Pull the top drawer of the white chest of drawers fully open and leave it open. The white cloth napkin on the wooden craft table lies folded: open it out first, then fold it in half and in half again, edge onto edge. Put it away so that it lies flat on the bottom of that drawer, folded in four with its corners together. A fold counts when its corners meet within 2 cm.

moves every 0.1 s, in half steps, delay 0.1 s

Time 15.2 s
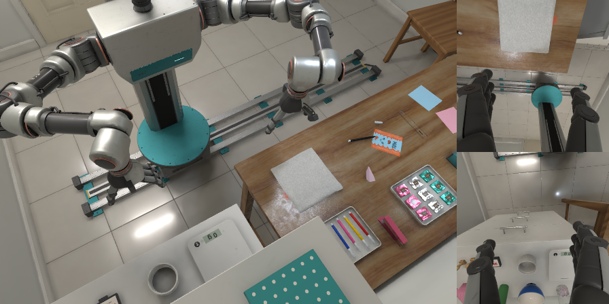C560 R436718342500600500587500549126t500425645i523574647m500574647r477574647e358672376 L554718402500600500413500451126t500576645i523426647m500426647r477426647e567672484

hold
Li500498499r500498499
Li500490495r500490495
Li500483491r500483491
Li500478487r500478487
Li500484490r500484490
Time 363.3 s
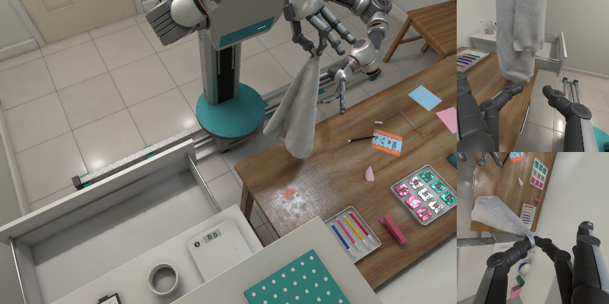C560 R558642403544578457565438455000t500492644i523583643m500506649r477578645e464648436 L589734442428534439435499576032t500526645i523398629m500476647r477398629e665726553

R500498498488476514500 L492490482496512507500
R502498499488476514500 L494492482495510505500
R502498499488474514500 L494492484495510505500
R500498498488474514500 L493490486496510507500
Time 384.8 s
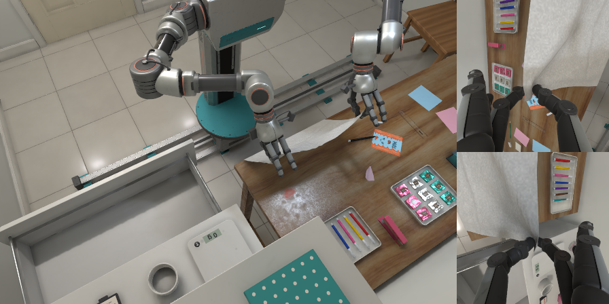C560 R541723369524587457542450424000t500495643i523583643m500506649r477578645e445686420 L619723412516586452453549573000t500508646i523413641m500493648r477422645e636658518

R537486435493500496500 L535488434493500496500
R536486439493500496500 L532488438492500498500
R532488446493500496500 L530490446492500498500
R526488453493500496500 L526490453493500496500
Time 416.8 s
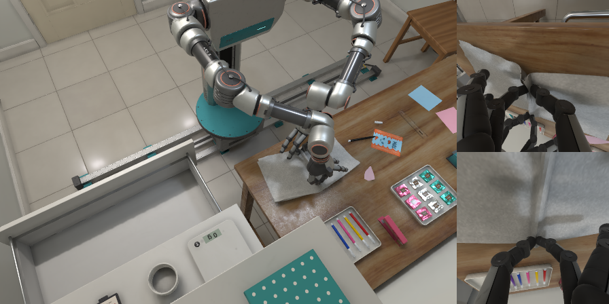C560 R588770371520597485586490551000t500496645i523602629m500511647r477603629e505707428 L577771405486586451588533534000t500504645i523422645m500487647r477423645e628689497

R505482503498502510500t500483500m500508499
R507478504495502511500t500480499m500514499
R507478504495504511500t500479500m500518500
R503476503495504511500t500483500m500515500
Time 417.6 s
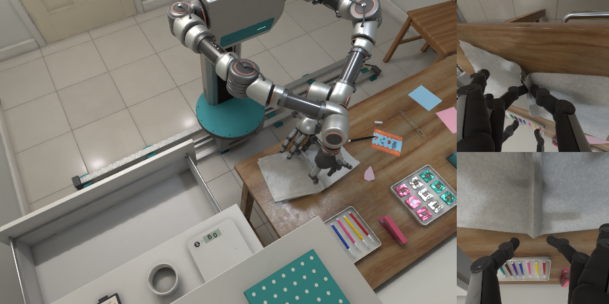C560 R590762372507598479587504548046t500468645i523602629m500531647r477603629e516703435 L577771405486586451588533534000t500504645i523422645m500487647r477423645e628689497

hold
hold
R500500502
hold
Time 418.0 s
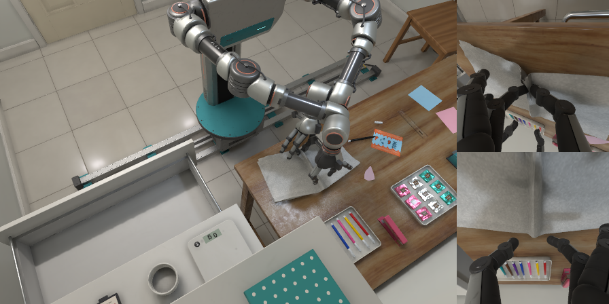C560 R590762372506598479588505548048t500466645i523602629m500532647r477603629e518703436 L577771405486586451588533534000t500504645i523422645m500487647r477423645e628689497

hold
R502518500t500501500m500499500
R502534500t500504499m500495499r500499501
R502540500t500515496i500496503m500479494r500496504
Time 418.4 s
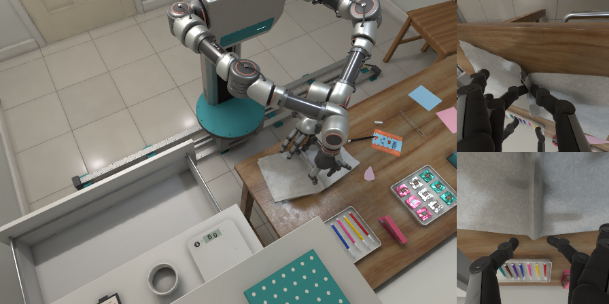C560 R590764372506598479588505548047t500466645i523602629m500532647r477603629e517704436 L577771405486586451588533534000t500504645i523422645m500487647r477423645e628689497

R502538500500500498500t500504499i500501500m500495499r500500501e502512500
R502532500t500515497i500497503m500481495r500496503
R500524500t500495502i500502498m500510503r500502498
R500518500i500501499
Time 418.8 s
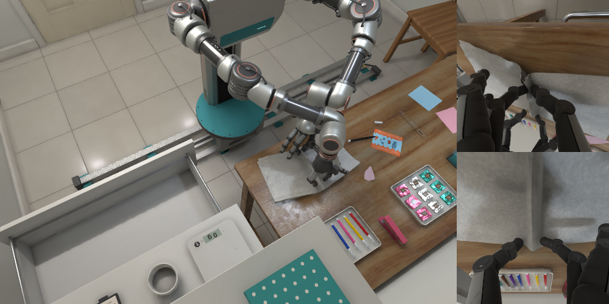C560 R590772372507598479588504548022t500477643i523601630m500517643r477599632e518708436 L577771405486586451588533534000t500504645i523422645m500487647r477423645e628689497

R500510500r500503498
R500506500r500504496
R500506500r500503497
Rm500503501
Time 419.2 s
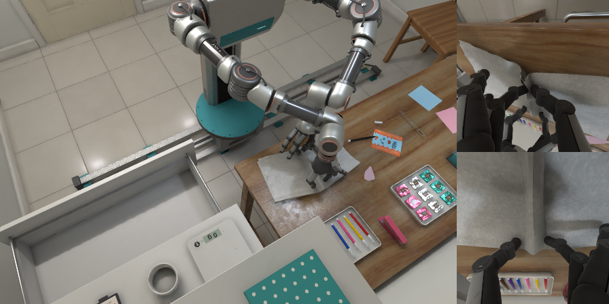C560 R590774372507598479588504548039t500470645i523602629m500527646r477601631e518709436 L577771405486586451588533534000t500504645i523422645m500487647r477423645e628689497

Rm500504501
hold
Rm500505502
Rt500503500m500500502
Rt500505500m500497501
hold
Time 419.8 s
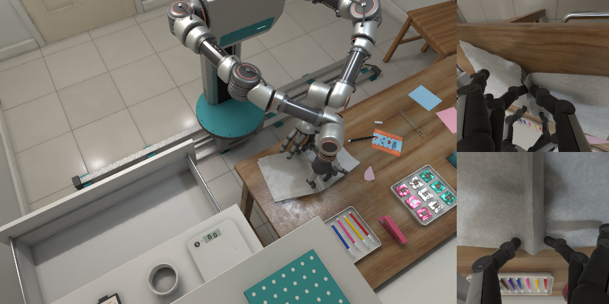C560 R590774372507598479588504548037t500471645i523602629m500526646r477603629e518709436 L577771405486586451588533534000t500504645i523422645m500487647r477423645e628689497

Rt500505500m500496501
Rt500505500m500496501
Rt500505500
Rt500505500m500495500
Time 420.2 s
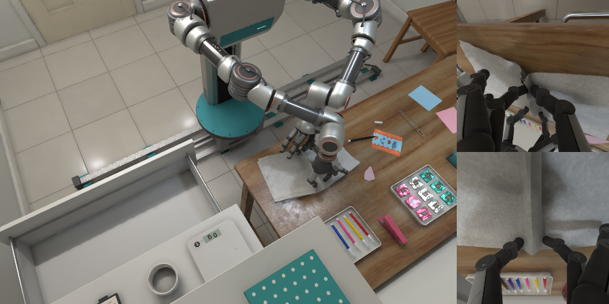C560 R591774373507598480588503548029t500476645i523602629m500523647r477603629e518709437 L577771405486586451588533534000t500504645i523422645m500487647r477423645e628689497

Rt500505500m500495500
Rt500505500m500495500
Rt500505500m500495500
Rt500505500m500495500
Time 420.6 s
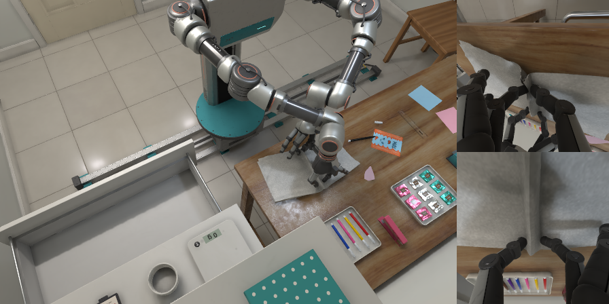C560 R591774372507598480588503548021t500481645i523602629m500520646r477603629e518709437 L577771405486586451588533534000t500504645i523422645m500487647r477423645e628689497

Rt500505500
Rt500505500m500496500
Rt500505500m500496501
Rt500505500m500496501
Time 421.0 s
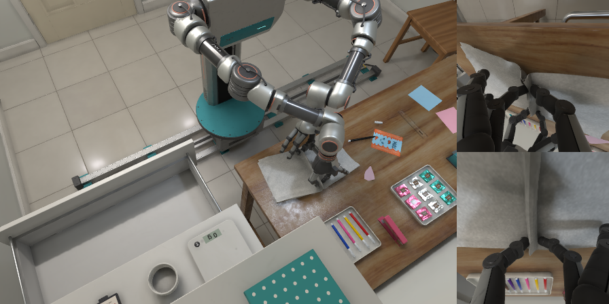C560 R590774372507598479588504548011t500486645i523602629m500515646r477603629e518709437 L577771405486586451588533534000t500504645i523422645m500487647r477423645e628689497

Rt500506500m500496501
Rt500506500m500495500
Rt500506500m500495500
Rt500506500m500494500
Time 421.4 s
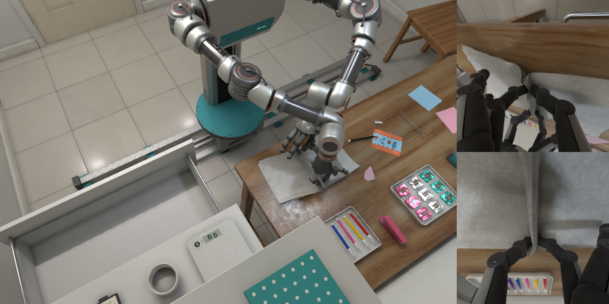C560 R590774372507598479588504548001t500492645i523602629m500511647r477603629e518709437 L577771405486586451588533534000t500504645i523422645m500487647r477423645e628689497

Rt500506500
Rm500493499
Rt500510495i500499501m500486494r500499501
Rt500524486i500496504m500466479r500495504
Rt500535474i500494505m500451460r500494505
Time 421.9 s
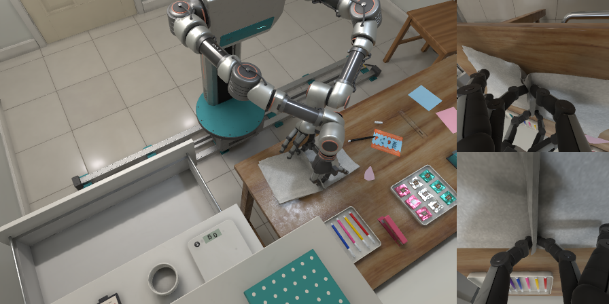C560 R590773372507598479588504548000t500493647i523602629m500511648r477603629e518709437 L576771405486586451588533534000t500504645i523422645m500487647r477423645e628689497

Rt500538471i500494505m500448455r500494505
Ri500494505r500494505
Rt500537472i500494505r500494505
Ri500493505r500493505
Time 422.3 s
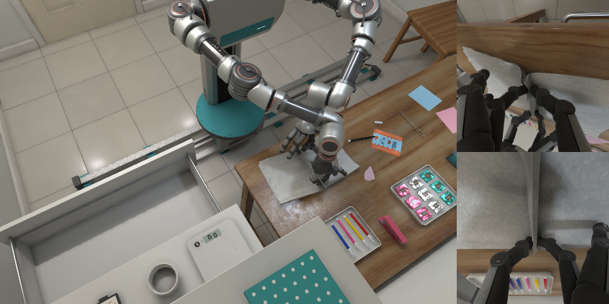C560 R590773372507598479588504548000t500494646i523596635m500511647r477596634e518709437 L577771405486586451588533534000t500504645i523422645m500487647r477423645e628689497

Rr500493504
Rr500493504 L500500498
R500496500503498497500i500496502r500493504 L499490498
R498484501504498493500i500495503r500493504 L498480500
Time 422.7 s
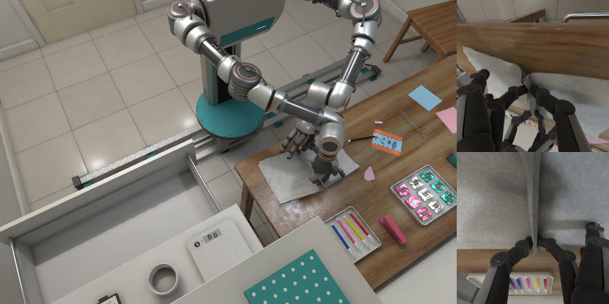C560 R590773372507598479588504548000t500494646i523589640m500511647r477588640e518709437 L577771405486586451588533534000t500504645i523422645m500487647r477423645e628689497

R498464501507498489500t500535474i500494503m500450459r500493504 L496468499
R497448505510496486500t500531479i500493504m500455468r500493504 L494456501
R496442507510496486500t500526484i500493504m500462476r500493503 L493450504502500499500
R494444507511498490500t500522487i500494503m500467481r500496502 L494452507504500499500
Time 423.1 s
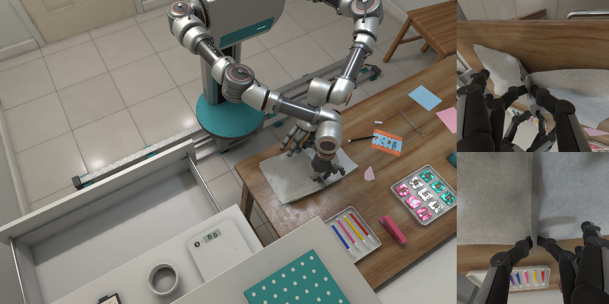C560 R590767373515598484587495550000t500494646i523583643m500511647r477580644e511705431 L576764405486586451588533534000t500504645i523422645m500487647r477423645e628685497

R495448505510498492500t500522488i500497501m500468482 L495458505
R495456505508498494500t500520489i500500499m500469484r500499500 L497464503504498501500
R495466505507498496500i500500499r500500499 L497470503
R495472503i500499500 L497476503502500499500
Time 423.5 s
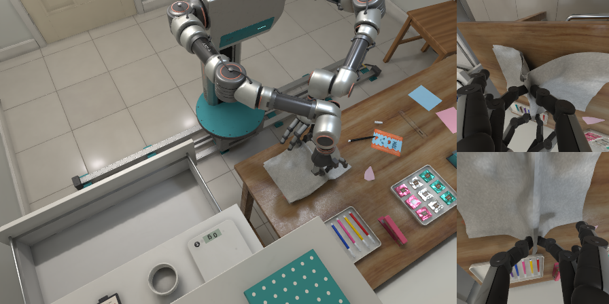C560 R589755375521597491585486551000t500494646i523578645m500511648r477576646e506700428 L575755406487588453588532535000t500504645i523422645m500487647r477423645e627680499

R500484502502500499500 L499488504
Rr500502500 L500496500
R500502500502500500500r500501500
hold
